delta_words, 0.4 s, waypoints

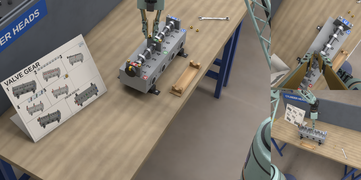R 68 1235 1481, 0 100 0, 99 0 -10, 20. Camera 1438, 0 74 67, 100 0 0

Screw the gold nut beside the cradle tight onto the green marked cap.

R right 0 ccw 37 open 1
